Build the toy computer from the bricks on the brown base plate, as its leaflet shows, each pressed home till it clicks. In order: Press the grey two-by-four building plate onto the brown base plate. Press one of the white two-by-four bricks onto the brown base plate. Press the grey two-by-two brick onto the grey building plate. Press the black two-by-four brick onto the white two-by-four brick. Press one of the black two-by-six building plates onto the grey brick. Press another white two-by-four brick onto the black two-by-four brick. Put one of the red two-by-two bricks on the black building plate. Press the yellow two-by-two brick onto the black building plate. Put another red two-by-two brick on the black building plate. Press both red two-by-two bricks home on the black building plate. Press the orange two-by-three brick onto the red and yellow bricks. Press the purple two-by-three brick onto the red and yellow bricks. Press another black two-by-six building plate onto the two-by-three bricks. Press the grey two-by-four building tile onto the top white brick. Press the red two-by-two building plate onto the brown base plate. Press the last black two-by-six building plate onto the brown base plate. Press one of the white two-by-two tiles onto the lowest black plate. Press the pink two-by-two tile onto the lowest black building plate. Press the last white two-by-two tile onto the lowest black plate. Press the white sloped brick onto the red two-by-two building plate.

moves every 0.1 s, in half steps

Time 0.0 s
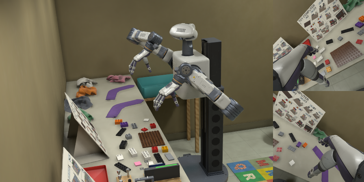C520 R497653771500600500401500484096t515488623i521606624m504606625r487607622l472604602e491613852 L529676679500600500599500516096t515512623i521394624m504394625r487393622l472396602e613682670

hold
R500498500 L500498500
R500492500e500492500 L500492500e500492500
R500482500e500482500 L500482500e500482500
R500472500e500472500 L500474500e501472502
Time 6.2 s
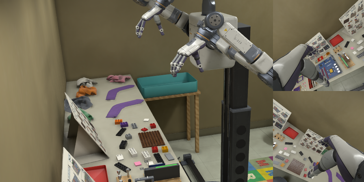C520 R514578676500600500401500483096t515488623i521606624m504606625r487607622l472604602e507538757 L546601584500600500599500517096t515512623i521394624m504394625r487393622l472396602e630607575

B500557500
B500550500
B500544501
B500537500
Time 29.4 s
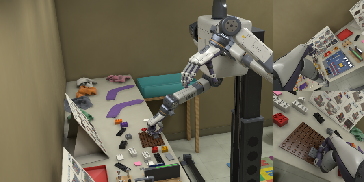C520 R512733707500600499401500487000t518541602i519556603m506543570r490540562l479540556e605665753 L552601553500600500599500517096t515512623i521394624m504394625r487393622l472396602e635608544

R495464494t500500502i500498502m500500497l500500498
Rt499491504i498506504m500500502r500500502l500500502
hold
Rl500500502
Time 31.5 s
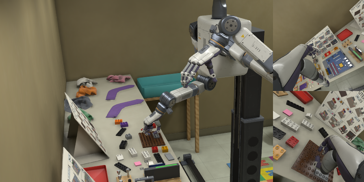C520 R507723689500600500402500482009t518530609i517565613m506543577r490540566l478540559e594669748 L552601553500600500599500517096t515512623i521394624m504394625r487393622l472396602e635607544

Rt500465516i504537513m498537546
Rt498468508i506531504m501558537
Rt497479500i506516499m502546517
Rt498490498i503506499m502526502
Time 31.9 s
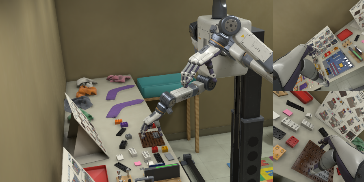C520 R507723689500600500402500482092t516492624i522604625m506595626r490540566l478540559e595669748 L552601553500600500599500517096t515512623i521394624m504394625r487393622l472396602e635607544

Rm501512499
Rm500507500
R498500494t500512501i500489501m500490500
R493500480500498500500t499517501i500484501m500488500
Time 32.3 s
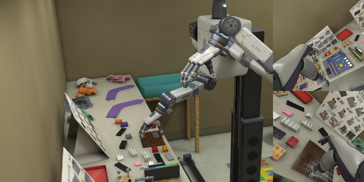C520 R507723689500600500402500482096t515491624i523602625m506603625r490540566l478540559e594669748 L552601553500600500599500517096t515512623i521394624m504394625r487393622l472396602e635607544

R489498459t500515501i500486501m500488500e468506487
R484498438500496500500t500512500i500488500m500488500e443508488
R481498425500496500500t500513500i500488500m500488500e426506486
R477498417500494500500t500513500i500489500m500488500e420504479
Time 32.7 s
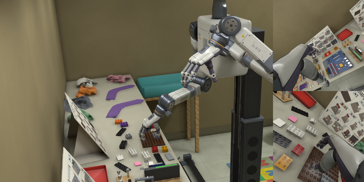C520 R505723678500600500402500480059t515510624i523583626m506585625r490540566l478540559e585670745 L552601553500600500599500517096t515512623i521394624m504394625r487393622l472396602e635607544

R479498416500494500500t500505500i500494500m500492500e416502474
R479498416t500508499i500496499m500495499r500500499l501500499e427500462
R479498416499496498500t500502500i500496500m500495500r500500501l501500500
R480498417499494498500t500499500i500499500m500499500r500500501
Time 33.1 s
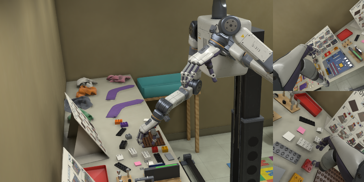C520 R500722662500600500403500477041t515520624i523576625m506577625r490540566l479540559e571670737 L552601553500600500599500517096t515512623i521394624m504394625r487393622l472396602e635607544

R482502426t501510498i500493499m500493499r500500499l500500499
R488504445498496501500t500502500i500499500m500499500r500500499l500499500
R492506465t500511498i500495499m500494499r500500498l500500499
R497506484t499495501i500502501m500502501r500500501l500500501
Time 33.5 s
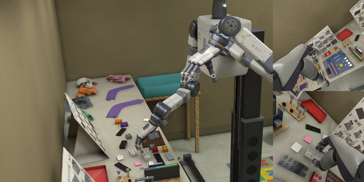C520 R498723650500600500403500474033t515524624i523572625m506572625r490540565l479539559e567670727 L552601553500600500599500517096t515512623i521394624m504394625r487393622l472396602e635607544

R498502494
hold
Rm500501500
hold
R500506500
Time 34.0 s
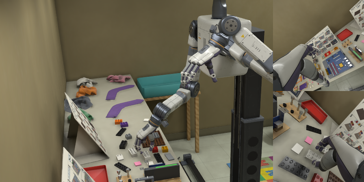C520 R497723650500600499404500474039t515520624i523573626m506574625r490540566l479539560e567670727 L552601553500600500599500517096t515512623i521394624m504394625r487393622l472396602e635607544

R500516503
R500524503
R500526500
R500524500
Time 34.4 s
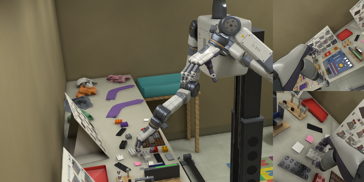C520 R497727650500600500404500474039t515520624i523573626m506574625r490540566l479539560e567670726 L552601553500600500599500517096t515512623i521394624m504394625r487393622l472396602e635607544

R500518500
R500512500
hold
hold
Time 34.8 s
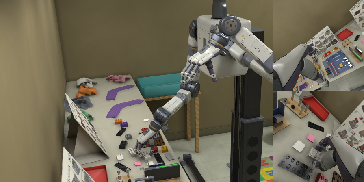C520 R497730650500600499404500474039t515520624i523573626m506574625r490540566l479539560e567670726 L552601553500600500599500517096t515512623i521394624m504394625r487393622l472396602e635607544

hold
Rt500509500i500491500m500492500
Rt501503500i500498500m500499500
Rt501512497i500493498m500494498r500500498l500500499
Rt502523493i499488496m499489496r500500497l500500497
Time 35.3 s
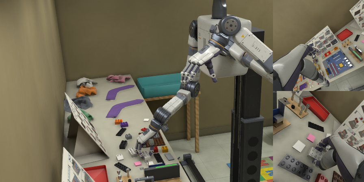C520 R497730650500600499404500474030t515525624i524569625m506570625r490540566l479539559e567670726 L552601553500600500599500517096t515512623i521394624m504394625r487393622l472396602e635607544

Rt503533488i498482495m499484494l501500497
Rt503531489r500500497
R500496500500498500500r500500497l501501498
R501484502500492500500t504531488r500500497l500500498
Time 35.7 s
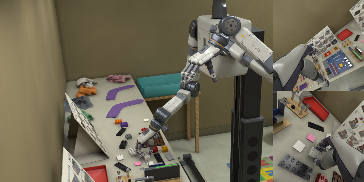C520 R497730650500600499404500473026t515527624i524568625m506568624r490540562l479540556e567670726 L552601553500600500599500517096t515512623i521394624m504394625r487393622l472396602e635607544

R501472504500484500500r500500497l500500498
R503466510500474500500r500500497l500500498
R507466518500464500500
R511470525500460500500r500501498l500501498e468490571
